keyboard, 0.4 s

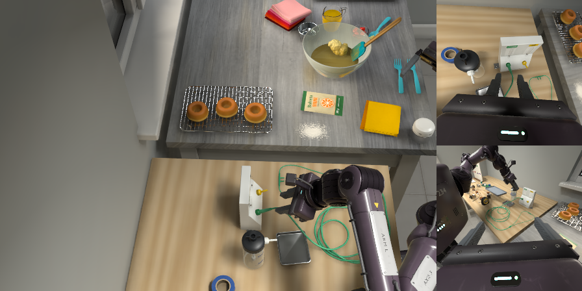R 506 1063 992, -69 30 -66, -71 -11 70, 110. L 98 1159 681, -54 78 31, 34 -13 93, 35. Camera 1324, -5 80 60, 100 6 0

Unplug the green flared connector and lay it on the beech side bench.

R> s1 L> a6 f19 w18 k3 q6 l1
